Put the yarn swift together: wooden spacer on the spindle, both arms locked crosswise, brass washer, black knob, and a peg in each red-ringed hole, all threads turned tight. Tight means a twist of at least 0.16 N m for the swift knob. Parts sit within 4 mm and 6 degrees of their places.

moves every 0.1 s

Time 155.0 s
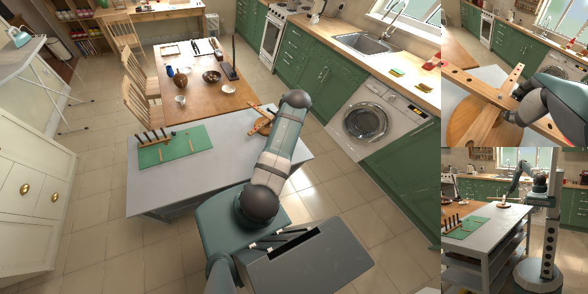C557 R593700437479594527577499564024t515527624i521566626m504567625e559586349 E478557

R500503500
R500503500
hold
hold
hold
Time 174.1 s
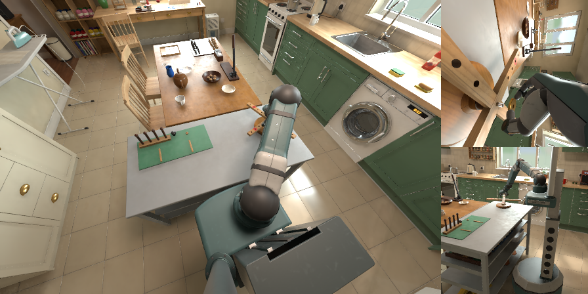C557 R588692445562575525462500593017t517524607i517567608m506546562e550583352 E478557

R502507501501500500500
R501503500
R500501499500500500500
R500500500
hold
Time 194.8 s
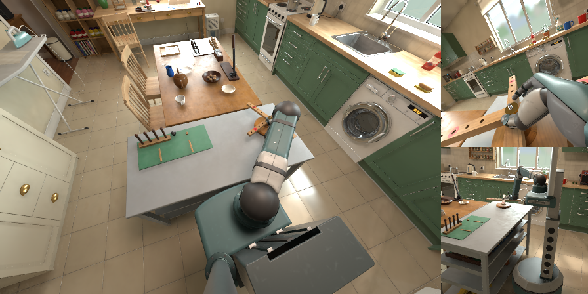C557 R588698442477539589596495527027t515518624i515576626m506544565e558601354 E478557

R502488494500501500500m500500506
R502485493t500498500m500500506
R501486494
R500491495m500500503
R500496498
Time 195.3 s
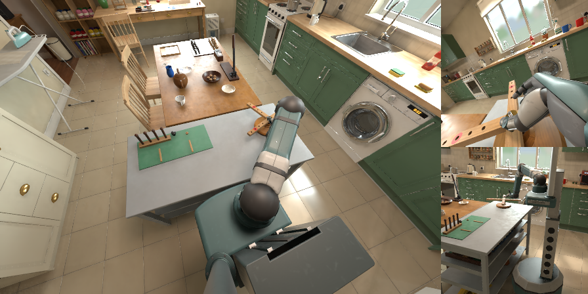C557 R589691439478539590597495526032t515515624i515579626m506544573e559594352 E478557

Rm500500501
R500499500
hold
R498499500
R488498502499498499500
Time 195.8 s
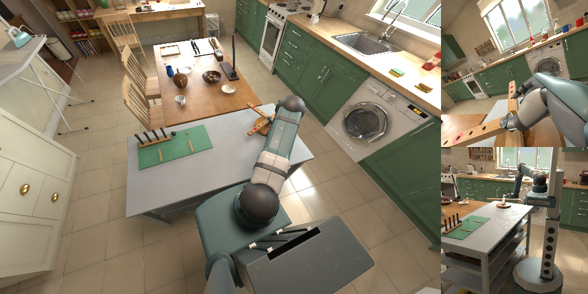C557 R589691439478539589596495526032t515514624i515579626m506544574e558594352 E478557

R476496504498495498500
R463494506496493497500
R454495505495491496500
R448495505494489494500
R445497503493488493500
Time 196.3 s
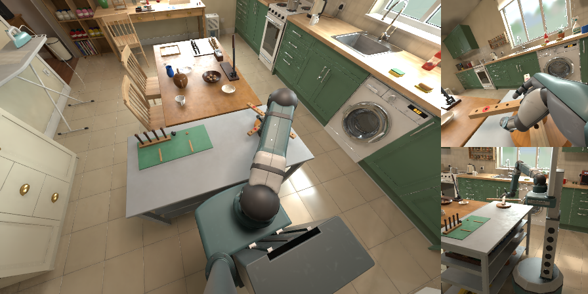C557 R567689441468549581591490541032t515514624i515579626m506544574e550588354 E478557

R443498503493487493500
R443500502493487492500
R443500501492486491500
R444500500492486491500
R445501500493486491500
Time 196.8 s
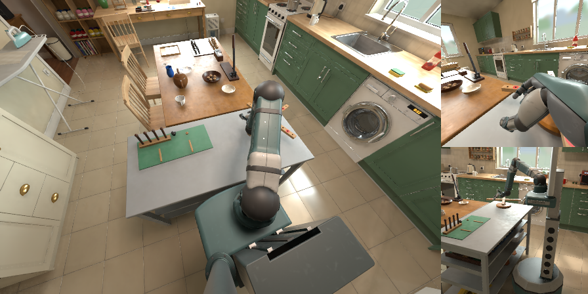C557 R538689441459564565576485563032t515514624i515579626m506544574e536581355 E478557

R446502500493486490500
R447502499493485490500
R448502498493485490500
R449503498494485490500
R450503498494485490500
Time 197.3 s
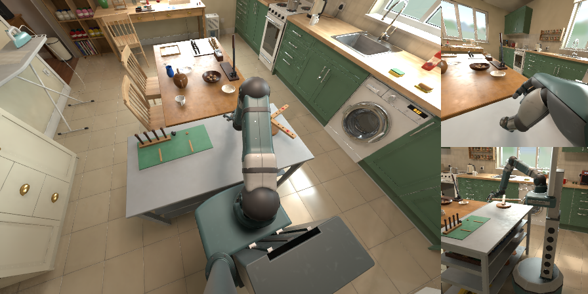C557 R511691440458579545553481583032t515514624i515579626m506544574e523578354 E478557

R451504498495485490500
R451504498495485490500
R451504497495485490500
R451504497495485490500
R451505496496485490500
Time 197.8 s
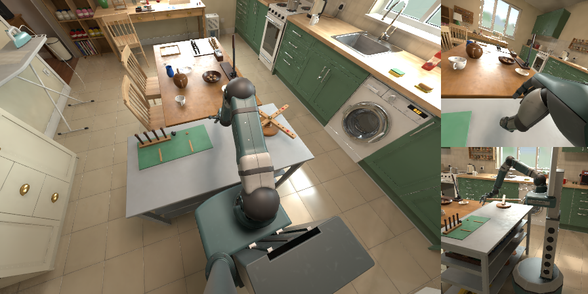C557 R487694438464590526525482595032t515514624i515579626m506544574e511577353 E478557

R451505496497485491500
R452506495497485491500
R451506495497484490500
R450506494497484490500
R450506494497484491500
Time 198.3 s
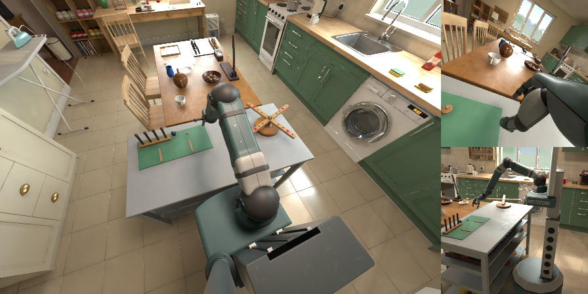C557 R464697436474596513497485599032t515514624i515579626m506544574e499581351 E478557

R451507494497485491500
R452507494498485492500
R454508493499486493500
R455507493499487493500
R458507493499487494500
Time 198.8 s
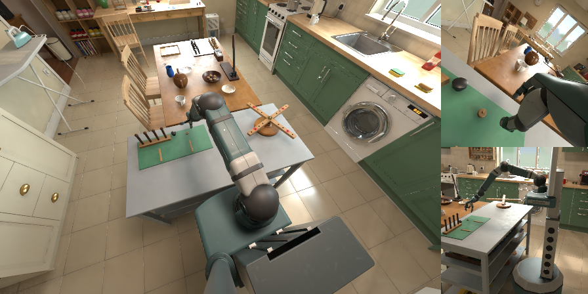C557 R438702432487599503467493594032t515514624i515579626m506544574e487588350 E478557

R460508492499488494500
R462507492499490495500
R465507493500491496500
R469507493500492497500
R472507493500492497500
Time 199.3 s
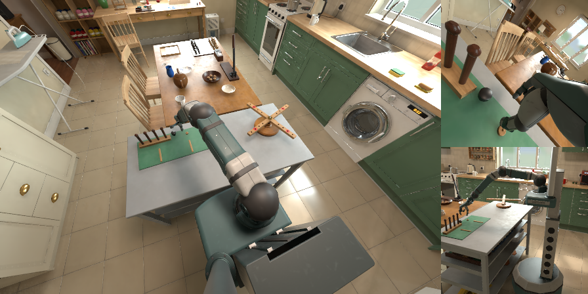C557 R421706428495600501450497587032t515514624i515579626m506544574e479598348 E478557

R475506494500493497500
R478506494500495498500
R481505495500496499500
R483504495500496499500
R486504496500496499500
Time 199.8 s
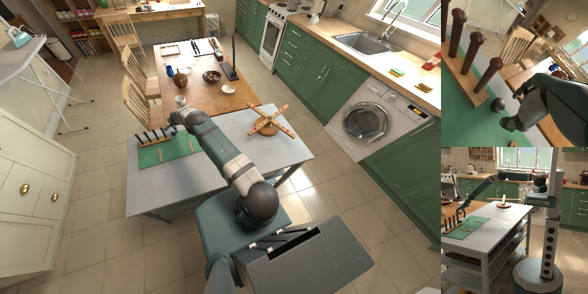C557 R411709426499600500442499582032t515514624i515579626m506544574e474605346 E478557

R489504496500497499500
R492504497
R495502498500499500500
R497501499
hold
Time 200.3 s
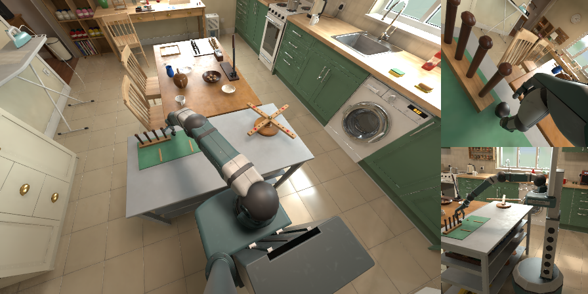C557 R407710425500600500440500580032t515514624i515579626m506544574e472609345 E478557

hold
hold
R500504500
R500509500
R500512500
R500512500
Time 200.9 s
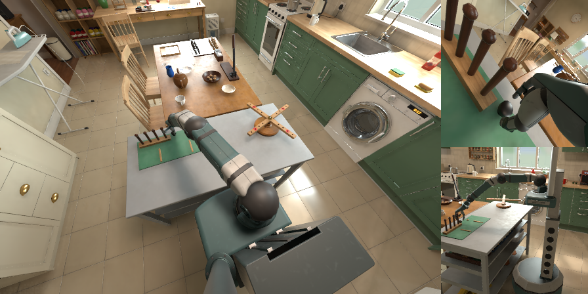C557 R407714425500600500440500580032t515514624i515579626m506544574e472612345 E478557

R501511500
R500508500t500506500i500494500
R500505500t500512500i500488500
R500503500t500502500i500498500
Rt501507499i501493499m500500499
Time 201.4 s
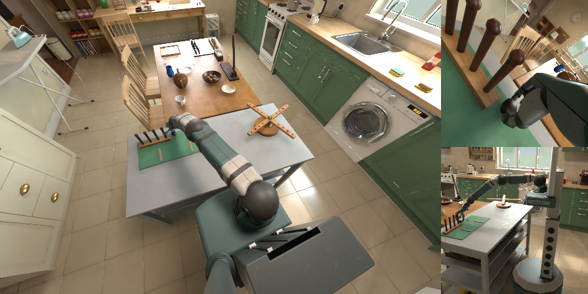C557 R407717425500600500440500580022t515521624i515572626m506544574e472616345 E478557

Rt501512498i501488497m500500497
Rt502517497i502483496
R500500500t501515497m500500497
Rt501515496m500500497
Rm500500497
Ri502485496m500500497
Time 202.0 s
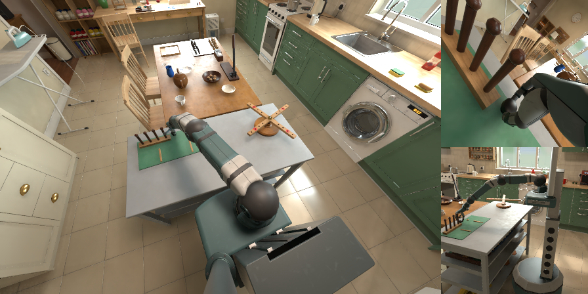C557 R407717425500600500440500580018t515524624i515569625m506544569e472616345 E478557

Rm500500497
R500497500
R500494500m500500497
R500489500
R501487500
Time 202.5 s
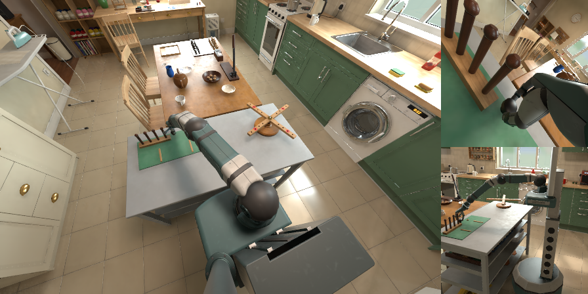C557 R407715425500600500440500580018t515524624i516569625m506544565e472613345 E478557

R500488500m500501498
R500492500
R500496500
hold
hold
hold
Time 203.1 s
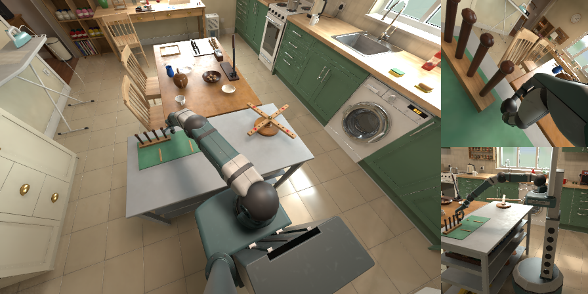C557 R407711425500600500440500580018t515524624i516569625m506545563e472610345 E478557

R510497501500501500500
R522494502500503500500
R536490504500505500500
R544488505500506500500
R550487506500507500500
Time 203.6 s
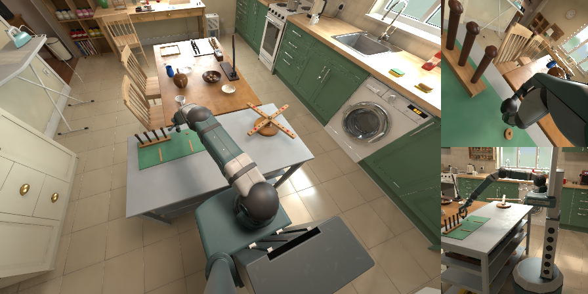C557 R421708426499600500445499584018t515524624i516569625m506545563e477599347 E478557

R553487506500507499500
R555486506499508499500
R554486507499508500500
R554487507500509500500
R555488507500508500500
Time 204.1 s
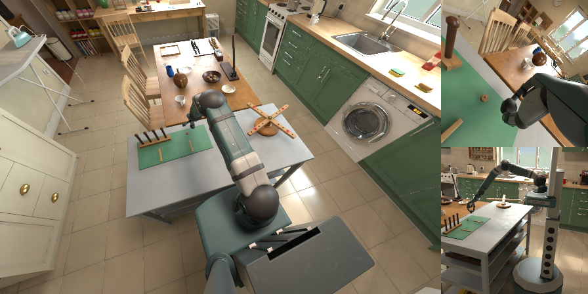C557 R448701429499600500458499591018t515524624i516569625m506545563e490584349 E478557

R555487507499509499500
R555487507499509499500
R555488507500509500500
R555488506500509500500
R555488506500509500500
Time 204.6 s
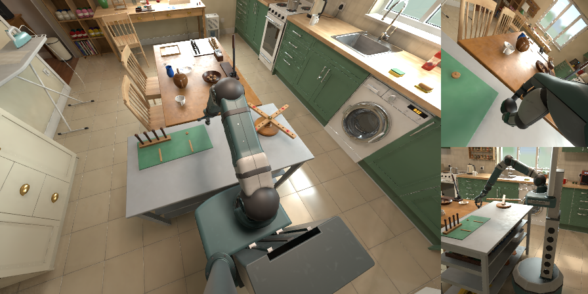C557 R476694432499600500474500596018t515524624i516569625m506545563e503574350 E478557

R555488507500509500500
R556489507500509500500
R556489507499510500500
R556489506499510500500
R556489506500509500500
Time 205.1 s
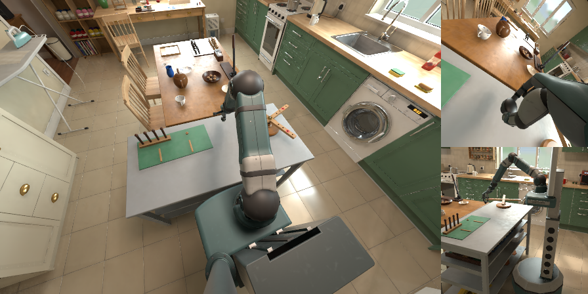C557 R504688435499600500491500600018t515524624i516569625m506545563e516569349 E478557

R556490506500509499500
R556491506500510500500
R556491507500510500500
R556490507500509500500
R556491506500509499500
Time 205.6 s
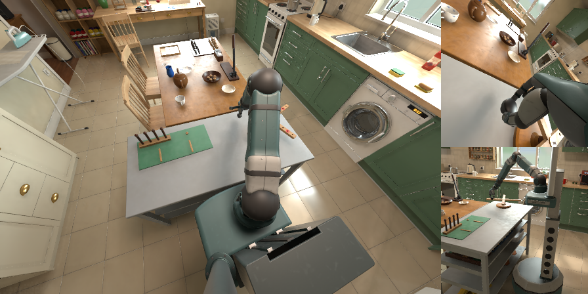C557 R533683438500600500509500600018t515524624i516569625m506545563e529567348 E478557

R556492506500509500500
R556494506500509500500
R555495506500509500500
R552497505500508500500
R549497504500507500500
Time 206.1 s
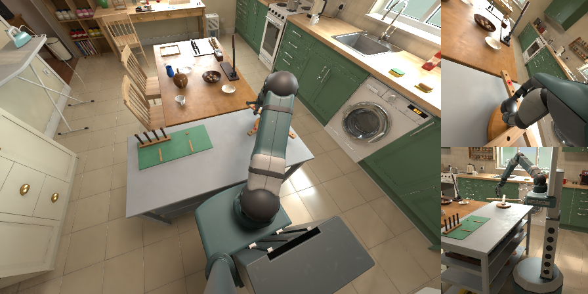C557 R561680441499600500525500597018t515524624i516569625m506545563e541570348 E478557

R545499504500507499500
R541501504500506500500
R536503504501505500500
R532505503501504500500
R527506502500504500500
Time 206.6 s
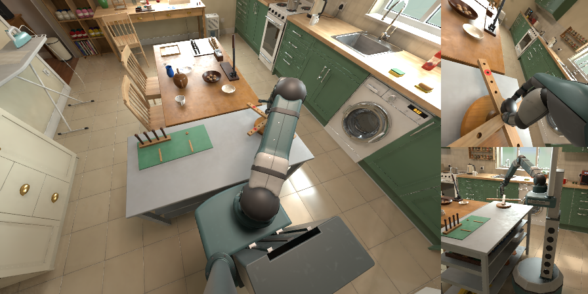C557 R581681443500600500535500594018t515524624i516569625m506545563e550576348 E478557

R522508501500503500500
R517509501
R511510501500501499500
R506509500500501500500
R503507500
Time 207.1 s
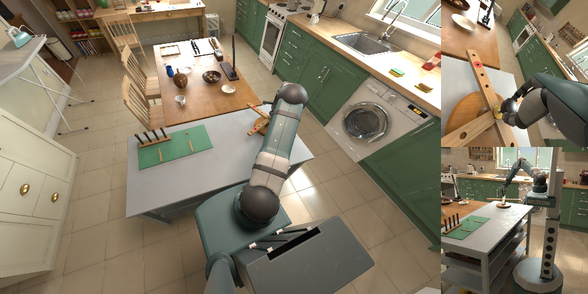C557 R588685444500600499538501593018t515524624i516569625m506545563e554581350 E478557

R502504500
hold
hold
hold
R500502500
R500504501
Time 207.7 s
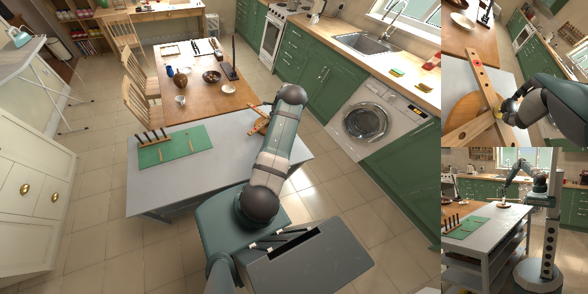C557 R589687444500600500538500592018t515524624i516569625m506545563e554582350 E478557

R500505501
R500504500
R500504500
R500504500
R500504500
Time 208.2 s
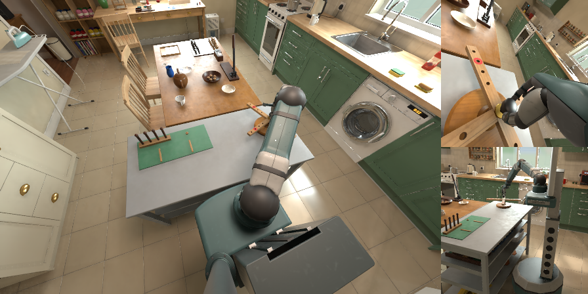C557 R589690444500600500538500592018t515524624i516569625m506545563e554584351 E478557

R500505500
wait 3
Rt500512498i501490498
Rt500504499i500496499
Rt500499500i500501500
Rt500497500i500503500
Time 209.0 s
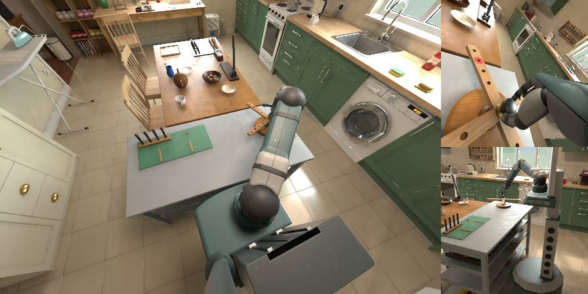C557 R589691444500600500538500592021t516521624i516570625m506545563e554585351 E478557

Rt500497500i500503500
R500501500
Rt500499500i500502500m500500501
Rt500499500i500502500m500499505
R497500499t500496500i500505500m500500506
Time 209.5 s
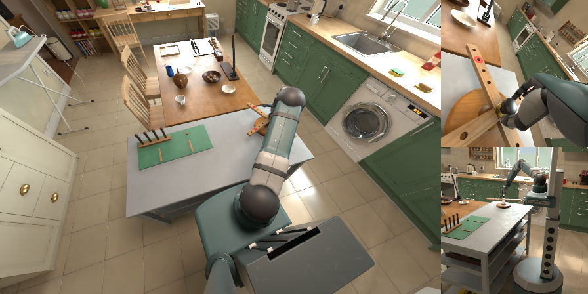C557 R589691444500600500538500592025t515519624i516573625m506545564e554585351 E478557

R485501491500498500500i500505500m500500506
R475502484500497500500m500500506
R485501489m500499505
R502501497500501500500i500495500
R515501499500503500500i500492500
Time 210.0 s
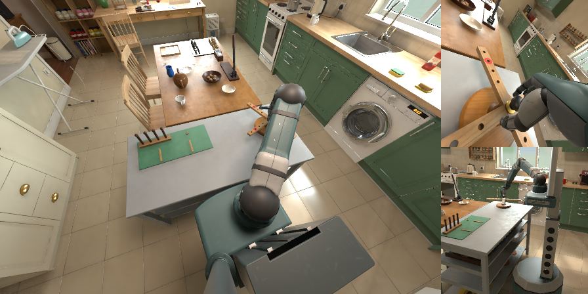C557 R584692441500600500537500593033t515515624i516583625m506544573e552581350 E478557

R519501494500503500500i499492500m500500501
R516500487499503500500i498491500
R513500487499503500500i498489500
R516501512i500486500
R519501538i501487499
